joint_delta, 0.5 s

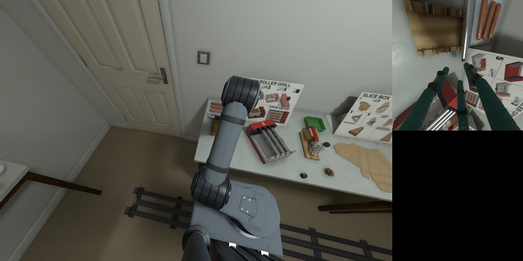R joints -78 87 42 119 30 -21 19, 572 40 969, 54 -21 -82, 67 69 26, 47. Torso joints 854. Base. Camera 9 183 1675, 53 11 -84, 20 -98 0

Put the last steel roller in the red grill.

R531425577370117603717500 B500500500
